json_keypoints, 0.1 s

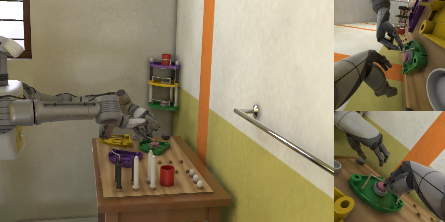R 694 223 69, 50 7 -86, 85 14 50, 0, tips 18 48 134, 26 57 136, 7 54 134, -11 46 60. L 753 334 90, 75 -31 -58, 5 90 -43, 64, tips 12 -11 134, 26 -91 136, 7 -90 136, -11 -43 72. Base. Camera 364 -1765 663, 20 95 -22, 98 -20 3
{"right": {"points": [634.3, 214.9, 172.3, 685.5, 221.8, 63.5, 702.6, 224.5, 73.6], "thumb": [18.2, 48.3, 133.9], "index": [26.2, 56.9, 136.3], "middle": [6.7, 53.9, 134.1], "ring": [-11.0, 46.3, 60.3]}, "left": {"points": [662.9, 371.5, 159.7, 755.1, 371.7, 72.2, 751.0, 296.1, 107.8], "thumb": [12.0, -10.8, 134.2], "index": [26.0, -90.7, 135.9], "middle": [6.8, -90.4, 136.0], "ring": [-10.8, -43.0, 71.7]}, "base": [0.0, 0.0, 0.000]}

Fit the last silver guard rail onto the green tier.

{"right": {"points": [630.7, 214.2, 171.1, 681.8, 221.0, 62.3, 698.9, 223.7, 72.4], "thumb": [19.2, 61.2, 128.9], "index": [23.6, 48.8, 133.1], "middle": [6.3, 50.0, 132.0], "ring": [-11.0, 46.3, 60.2]}, "left": {"points": [662.9, 371.6, 159.8, 755.0, 371.7, 72.3, 751.0, 296.1, 107.9], "thumb": [12.4, -10.3, 134.2], "index": [26.0, -90.8, 135.9], "middle": [6.8, -90.5, 136.0], "ring": [-10.8, -43.0, 71.6]}}
